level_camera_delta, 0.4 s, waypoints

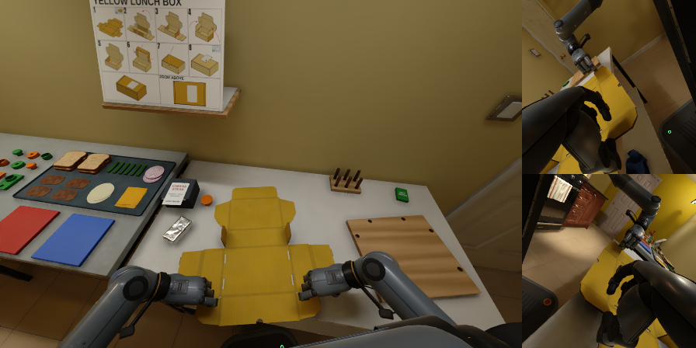R 155 663 136, -20 98 0, -98 -20 -4, 15, tips 17 24 106, 26 69 109, 6 44 75, -13 40 67. L -170 667 118, 19 98 2, -98 19 -6, 16, tips 17 -23 106, 26 -69 109, 6 -44 75, -13 -40 67. Base. Camera 1503, 0 72 69, 100 0 0

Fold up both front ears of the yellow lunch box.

R496502499499500501485t501505501i500500499m500500499r500500499 L506502499499500499485t502493499i500500500m500500499r500500500 B500500500
